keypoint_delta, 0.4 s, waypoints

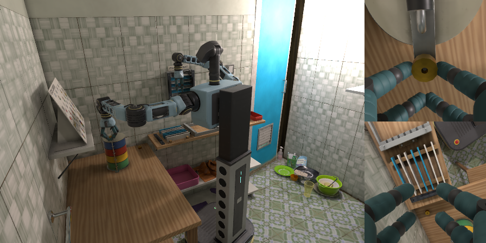R -37 367 1574, 0 100 -1, 8 -1 -100, 22, tips 19 -19 131, 19 19 131, -19 19 131, -19 -19 131. L -460 562 1203, 0 100 0, 99 0 11, 20, tips 19 17 130, 19 -19 131, -19 -5 126, -19 6 126. Base. Camera 817, -2 37 93, 100 5 0

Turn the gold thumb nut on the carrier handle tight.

R500500500500500505501500496t500499500i500500500m500499500r500500500 L482499507476500475525500524t499484494i500527488m500511495r500489494 B500500500
